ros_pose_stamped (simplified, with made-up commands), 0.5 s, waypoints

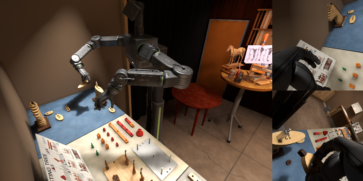R 494 -125 251, 15 15 -98, -72 69 -1, 37, tips 14 14 104, 19 62 105, 6 64 105, -8 36 47, -18 35 43. L 403 399 331, 0 0 -100, -98 20 0, 53, tips 12 -7 105, 20 -72 105, 5 -72 105, -8 -33 55, -18 -33 50. Base. Camera 453 1028 789, -29 -81 -51, -94 35 -2
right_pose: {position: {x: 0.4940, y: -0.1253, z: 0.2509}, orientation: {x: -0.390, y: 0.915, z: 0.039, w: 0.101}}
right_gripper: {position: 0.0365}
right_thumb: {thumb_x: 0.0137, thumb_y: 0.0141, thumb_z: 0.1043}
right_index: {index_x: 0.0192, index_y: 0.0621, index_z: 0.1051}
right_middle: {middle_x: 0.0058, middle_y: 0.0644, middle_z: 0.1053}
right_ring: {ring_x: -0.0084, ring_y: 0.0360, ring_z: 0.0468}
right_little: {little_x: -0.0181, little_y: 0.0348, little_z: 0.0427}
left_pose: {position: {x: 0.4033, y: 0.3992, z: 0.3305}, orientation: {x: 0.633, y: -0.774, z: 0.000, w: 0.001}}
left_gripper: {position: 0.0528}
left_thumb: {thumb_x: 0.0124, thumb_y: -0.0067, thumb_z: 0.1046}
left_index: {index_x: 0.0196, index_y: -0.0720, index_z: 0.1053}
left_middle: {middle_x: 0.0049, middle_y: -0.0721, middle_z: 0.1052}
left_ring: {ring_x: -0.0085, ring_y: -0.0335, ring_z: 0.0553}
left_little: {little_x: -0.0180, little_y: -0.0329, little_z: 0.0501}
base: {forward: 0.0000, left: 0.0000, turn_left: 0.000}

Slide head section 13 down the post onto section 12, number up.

right_pose: {position: {x: 0.3812, y: -0.1495, z: 0.2514}, orientation: {x: -0.715, y: 0.691, z: 0.077, w: 0.073}}
right_gripper: {position: 0.0216}
right_thumb: {thumb_x: 0.0140, thumb_y: 0.0248, thumb_z: 0.1024}
right_index: {index_x: 0.0188, index_y: 0.0585, index_z: 0.1047}
right_middle: {middle_x: 0.0055, middle_y: 0.0577, middle_z: 0.1037}
right_ring: {ring_x: -0.0089, ring_y: 0.0355, ring_z: 0.0464}
right_little: {little_x: -0.0178, little_y: 0.0348, little_z: 0.0426}
left_pose: {position: {x: 0.4037, y: 0.3991, z: 0.3305}, orientation: {x: 0.634, y: -0.774, z: 0.000, w: 0.001}}
left_gripper: {position: 0.0526}
left_thumb: {thumb_x: 0.0125, thumb_y: -0.0064, thumb_z: 0.1046}
left_index: {index_x: 0.0196, index_y: -0.0724, index_z: 0.1053}
left_middle: {middle_x: 0.0048, middle_y: -0.0722, middle_z: 0.1052}
left_ring: {ring_x: -0.0085, ring_y: -0.0335, ring_z: 0.0556}
left_little: {little_x: -0.0175, little_y: -0.0329, little_z: 0.0493}
base: {forward: 0.0000, left: 0.0000, turn_left: 0.001}
